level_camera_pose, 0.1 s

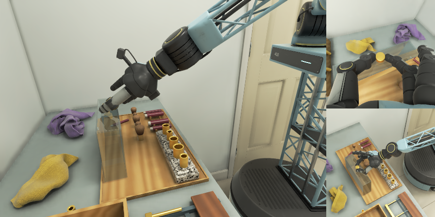R -176 218 549, -81 58 12, 14 0 99, 20, tips 0 -23 175, 30 100 174, 0 19 178, -30 100 174. Base. Camera 417, -2 40 92, 100 4 0
R456555387419558512514500599020t500500500i500500500m500500500r500500500 B500500500

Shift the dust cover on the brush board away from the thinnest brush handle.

R456555387419557512515500599005t500514494m500477490
